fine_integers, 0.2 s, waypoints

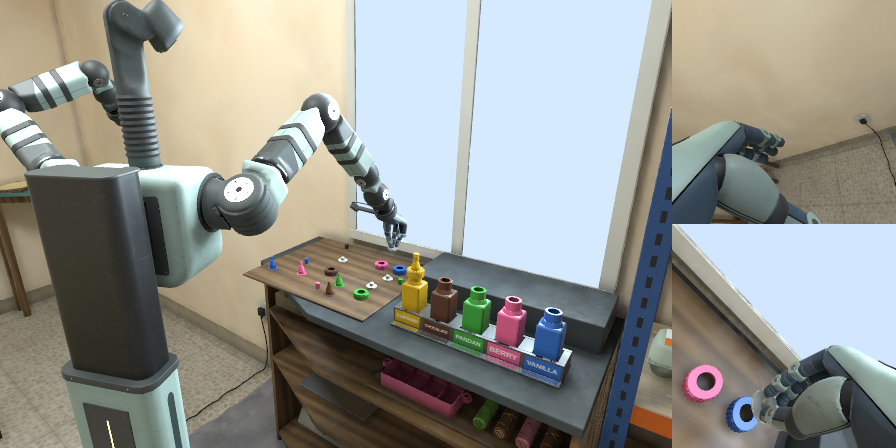R 552 -437 107, -1 0 -100, 87 -50 -1, 5, tips 12 30 105, 20 47 106, 6 47 105, -9 35 51. L 441 331 394, 0 0 -100, -99 -17 0, 81, tips 13 10 103, 18 -89 104, 3 -89 105, -11 -90 102. Base. Camera -691 -614 593, 91 26 -32, 27 -96 -2
55220,-43744,10736,-27162,-15671,72,478,1211,2951,10485,2047,4697,10607,558,4681,10540,-865,3460,5135,44063,33055,39395,-24009,20239,30,8060,1261,1028,10332,1775,-8900,10427,337,-8949,10526,-1056,-9013,10209,0,0,0

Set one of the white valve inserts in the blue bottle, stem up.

52155,-47742,12466,-26957,-16137,35,11,1264,3637,10334,1953,4250,10519,544,4447,10447,-864,3468,5137,44083,33040,39389,-23931,20276,28,8060,1259,1028,10332,1776,-8899,10427,337,-8949,10526,-1057,-9013,10209,0,-4,-3
